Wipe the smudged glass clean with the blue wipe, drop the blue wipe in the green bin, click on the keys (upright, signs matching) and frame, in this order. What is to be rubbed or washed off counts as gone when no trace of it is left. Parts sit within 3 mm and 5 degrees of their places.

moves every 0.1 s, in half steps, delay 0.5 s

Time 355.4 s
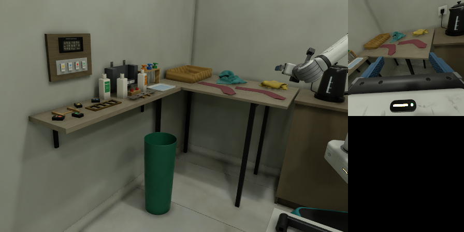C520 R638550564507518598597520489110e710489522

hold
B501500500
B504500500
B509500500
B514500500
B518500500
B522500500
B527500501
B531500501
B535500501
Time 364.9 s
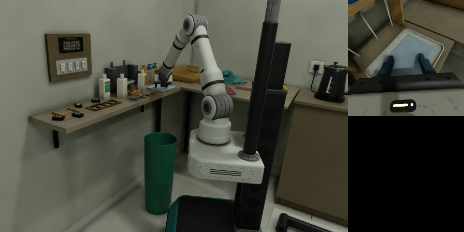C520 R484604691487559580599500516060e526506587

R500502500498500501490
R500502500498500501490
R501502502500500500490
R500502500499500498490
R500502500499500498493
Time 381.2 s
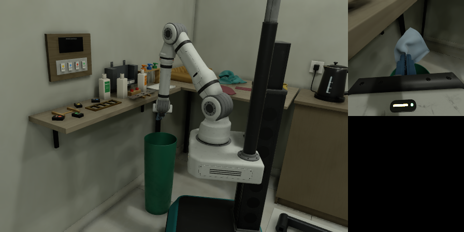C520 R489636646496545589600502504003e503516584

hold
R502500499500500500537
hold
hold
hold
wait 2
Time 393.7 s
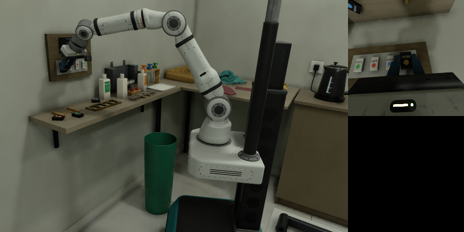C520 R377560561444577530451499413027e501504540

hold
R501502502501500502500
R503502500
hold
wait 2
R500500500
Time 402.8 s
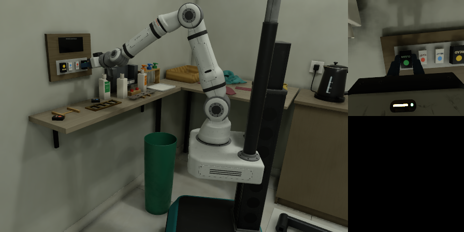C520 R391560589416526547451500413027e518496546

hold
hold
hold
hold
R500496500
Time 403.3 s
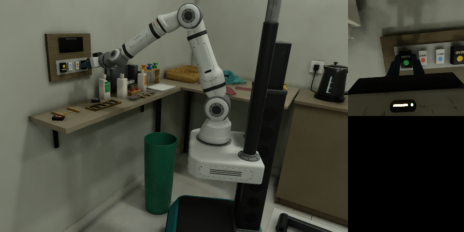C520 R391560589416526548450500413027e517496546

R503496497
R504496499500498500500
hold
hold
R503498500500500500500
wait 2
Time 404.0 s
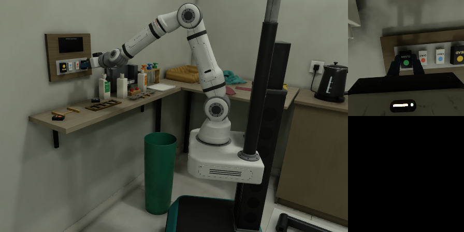C520 R391560589416526548450500413027e517496546

hold
R503498500500500500510
R503498500500500500505
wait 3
R505500496
R512498493500498500500
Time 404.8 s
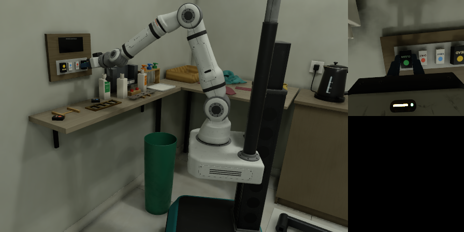C520 R391560589416526548450500413029e517496546

R522498486
R530500483499500498500
R524514467492506496500
R516530450482516494524
R502540443471524493500
R492542447463526490500
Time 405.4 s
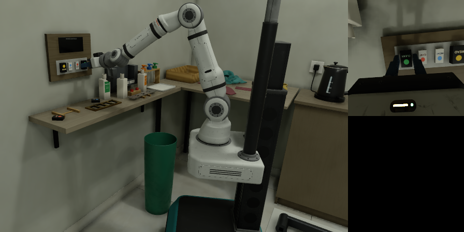C520 R392559589416526547451500413032e519496546

R487540448457528486500
R485542445456528485500
R483542439452526483500
R482544435449524480500
R482544432448522478500
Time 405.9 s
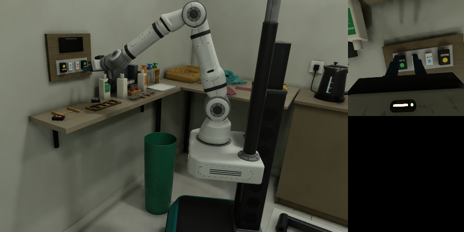C520 R397565578422535552442491419036e521495541

R482544429448520478500
R482540426448520476500
R481538425448518473500
R483538423449516470500
R484536425449514467500
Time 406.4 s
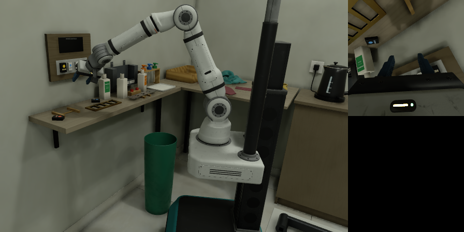C520 R393576563443567546422472444056e511499538

R485534426450514466500
R486536428452512465500
R488538429459510467500
R489540434467510470500
R494534455478506480500
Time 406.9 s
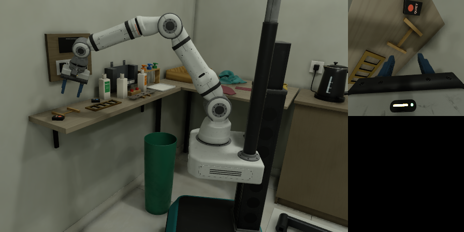C520 R388587542468594515407473473056e495508537

R497524481
R500510497
R502504499
hold
hold
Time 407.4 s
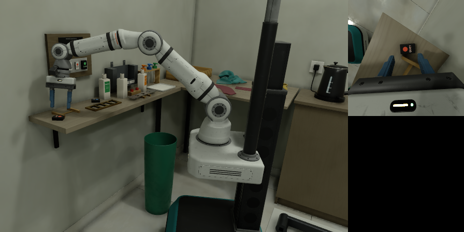C520 R384597522499598478401496490056e476526537

R497508500500502500500
R496518498502506499500
R496522498
R499520498500504500500
R500514500500502500500
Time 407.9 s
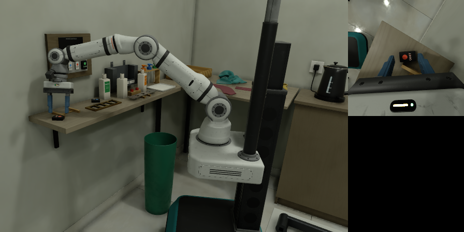C520 R383600520502596474400499490056e474529537

R500508500500500500476
R499502498500500500500
R500500500
hold
hold
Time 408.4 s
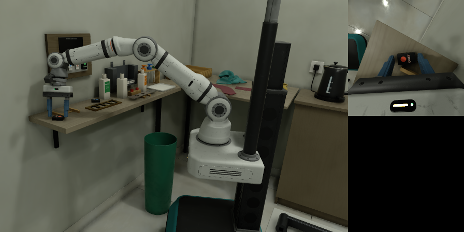C520 R383605519501597474400500494056e473531537

hold
R500498500
R500486503
R502472506503498500500
R509462524514486498500
R516458541529472497500
R519464547537462498500
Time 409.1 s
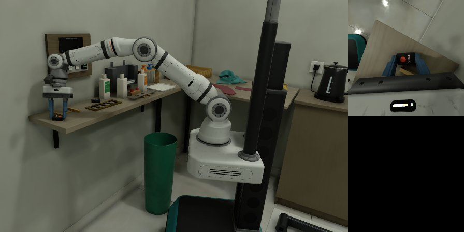C520 R382606519501597474400500494043e473531537

R520472546541460496500
R519478547543460495500
R519478547545460494500
R519474547545462494500
R516472544545462494500
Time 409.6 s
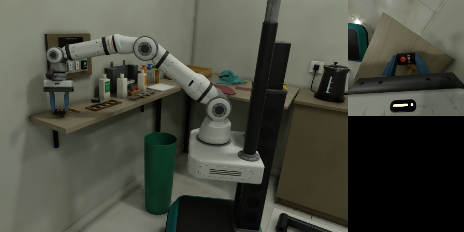C520 R384598524505599485401502484043e474529536

R515472545545462494500
R513472544543462492500
R513470544543462492500
R512470542543462492500
R512466539543462492500
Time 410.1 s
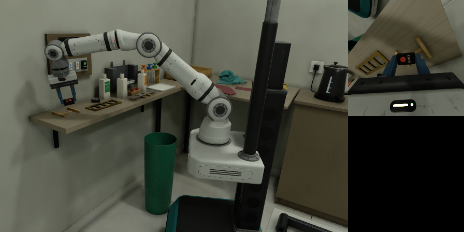C520 R389592537506596527414519453043e477525531

R511466541545464491500
R509466539545464491500
R507466536543462490500
R507466536543464490500
R507466536543464490500
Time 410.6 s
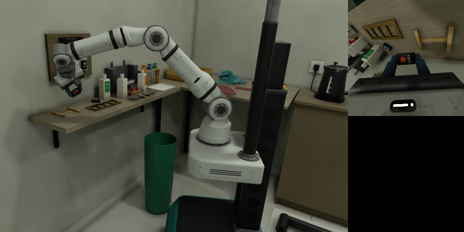C520 R393584549495577564436547439043e485518527

R506466535543464490500
R504464533542462488500
R503464531542462488500
R502466530542462488500
R497468531541462487500
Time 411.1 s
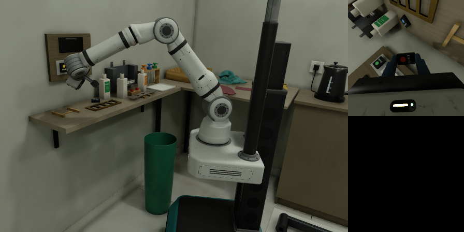C520 R395575560475547585462576447043e493510527

R492468531541464487500
R484470534535468489500
R476476533526474491500
R473486528516486494500
R477494516
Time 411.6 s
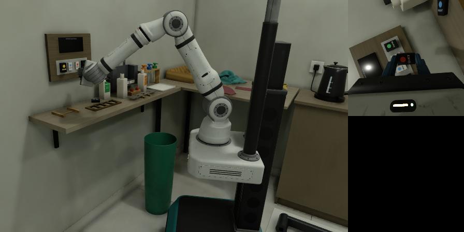C520 R396565569448516584487595473043e502504531

R484498509
R493498504
R498500501
hold
hold
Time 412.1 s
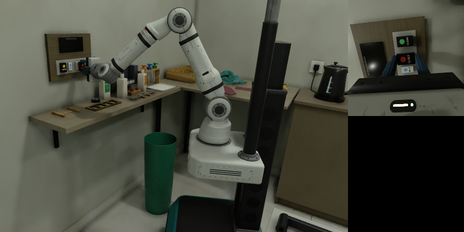C520 R392559578429500570500600500043e506501538

hold
R496500501
R494500502497498500500
R493500504
R494498505
R491500505
R491500505
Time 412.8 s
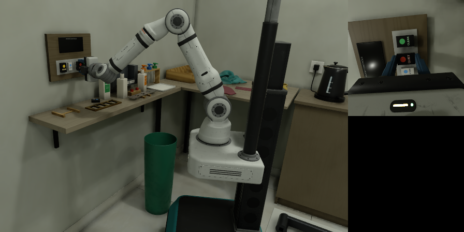C520 R389559579429500570500600500043e504502538

R491500505
R491500505
R493500504
R490498503
R487498506
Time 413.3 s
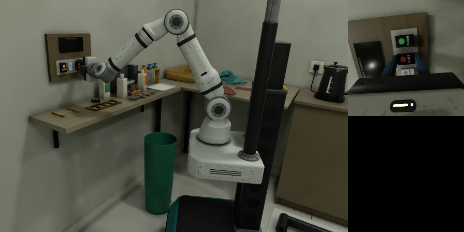C520 R387559580428501569500600499043e503503539

R498502501500500500500
R497500500
hold
hold
hold
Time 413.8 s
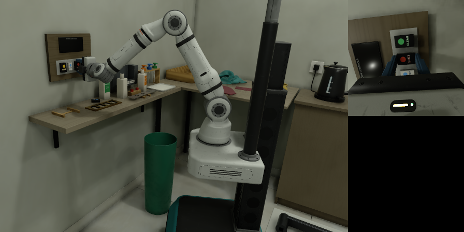C520 R386559581428500570499600499043e502504539

hold
R500498497499500498500
R502498496
hold
hold
hold
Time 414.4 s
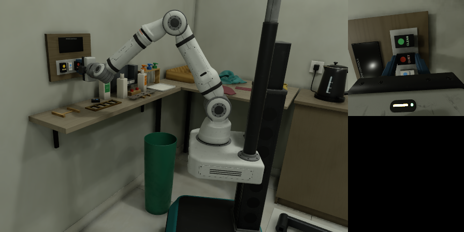C520 R386559581428500570499600499043e502504539

R502498499500500500500
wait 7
R500498500500500500510
hold
hold
hold
R503502500
R509502495
R517500489499500498500
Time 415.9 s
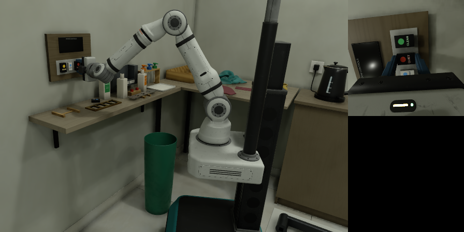C520 R386559581428500570499600499043e502503539

R526498484
R531502484502500496500
R530520493505498481500
R528538500507494465503
R522544508510494455500
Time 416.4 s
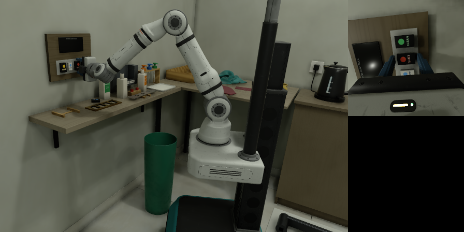C520 R387559580428500570499600499053e503503539

R513546512512494448500
R509546514512492446500
R512544514513492447500
R512544514513494447500
R510546515513494447500
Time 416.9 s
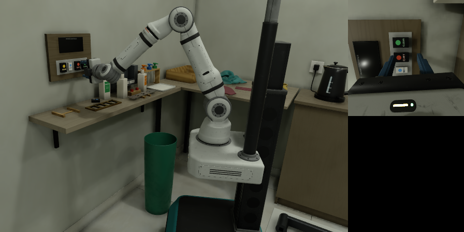C520 R394563578427508568514599502053e508500538

R511544517512492448500
R513542518512492448500
R511540517512494446500
R511542517513494444500
R514542517513492447500
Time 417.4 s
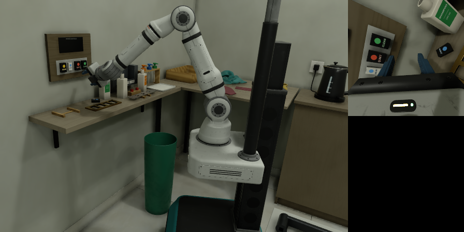C520 R397576581434535567558580515056e510499540

R515542518513492447500
R511542519513494450500
R507540518509494458500
R503530513505496475500
R501516507
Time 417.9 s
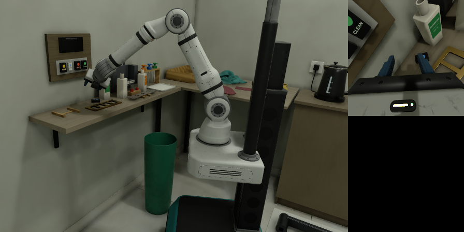C520 R400586585451555568586545526056e504502541

R500508503502500499500
hold
hold
hold
hold
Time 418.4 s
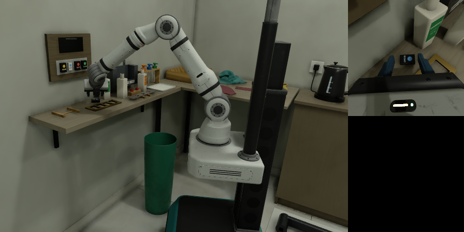C520 R403598590474565572594501534056e495508543

R500508506500502500500
R499518511500504500500
R497522513
R498518510500502500500
R500514506
R500508503500502500476
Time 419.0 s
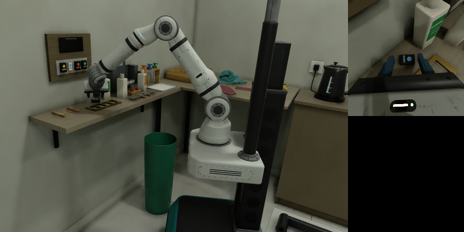C520 R403599591474564572594500534056e494509543

hold
R500500500
hold
hold
hold
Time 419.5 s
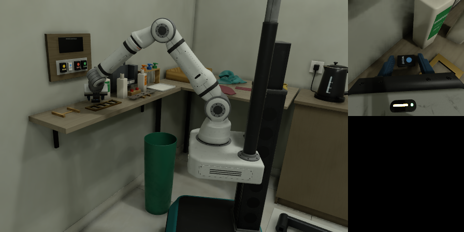C520 R402604593476564573595500532056e491512544

R500498500
R502486496
R504472492496502501500
R511468485483516504500
R517470480470532504500
R519478479461538504500
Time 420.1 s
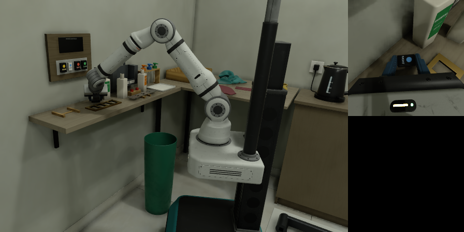C520 R402605593476564573595500531043e490512544

R516484479457540505500
R515488480457540505500
R512488477457540505500
R512488477457540505500
R511486475457540505500
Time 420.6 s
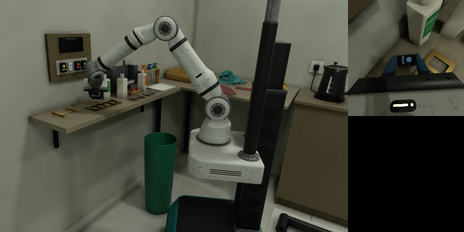C520 R404599591481570569597504523043e494509544

R508486475455540506500
R505484475457540508500
R504482473458538506500
R502480475457538505500
R501480476455540506500
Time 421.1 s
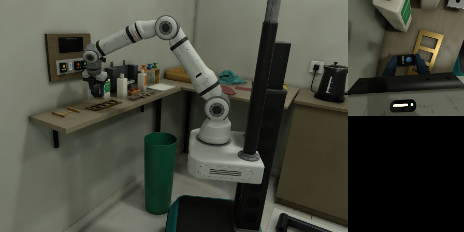C520 R408595584499593536597510479043e495509549

R498478476455540506500
R495476475457538505500
R494476477457538505500
R492476478455538506500
R490474479455538506500
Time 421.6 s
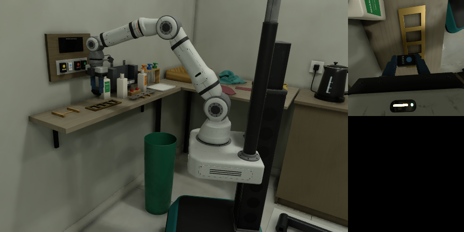C520 R409590577500600500584500446043e496509555

R489474481457538505500
R486472483457538505500
R486472483455540506500
R484472484455540506500
R483472486457538505500
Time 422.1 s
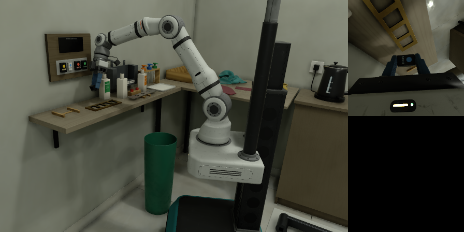C520 R408584570486590459558474423043e500508561

R481472490457538505500
R479472491457538505500
R481472493457538505500
R479472494457538505500
R478472495457540505500
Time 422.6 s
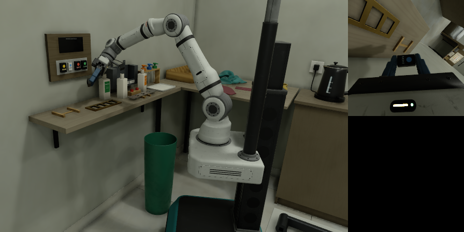C520 R404576566462566435531443424043e504506564

R477474498457540505500
R477474501457538505500
R477474501457538505500
R476476502457538505500
R470478507459536504500
